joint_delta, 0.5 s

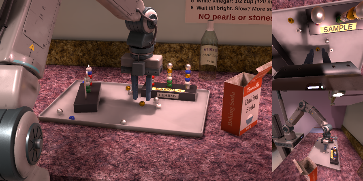R joints -2 42 -27 90 22 53 -25, 603 -152 38, 0 0 -100, -11 -99 0, 28. Torso joints 543. Base. Camera -440 -298 494, 91 14 -39, 15 -99 -1

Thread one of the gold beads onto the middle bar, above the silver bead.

R506516509505507479495500 B500500500
